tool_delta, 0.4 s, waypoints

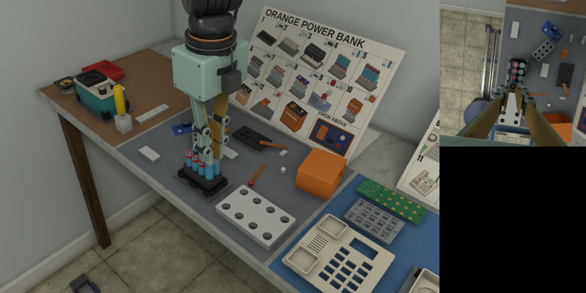R -11 520 616, 0 100 -1, 69 0 73, 17. Camera 643, 1 64 77, 100 -1 0

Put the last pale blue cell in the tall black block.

R500500518500500500494
